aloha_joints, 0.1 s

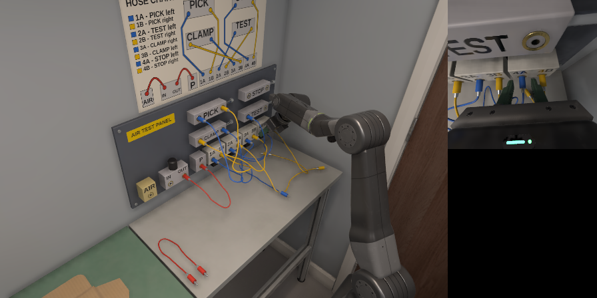R joints 21 36 59 16 52 -28, 698 -265 124, 60 0 -80, 0 -100 0, 36. Torso joints 219. Base. Camera 33 640 804, 58 -58 -57, -70 -71 0
[0.374, 0.621, 1.024, 0.285, 0.902, -0.488, 0.33, 0.219, 0.000, 0.000, 0.000]

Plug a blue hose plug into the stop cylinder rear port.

[0.385, 0.581, 1.061, 0.298, 0.899, -0.504, 0.33, 0.219, 0.000, 0.000, 0.000]
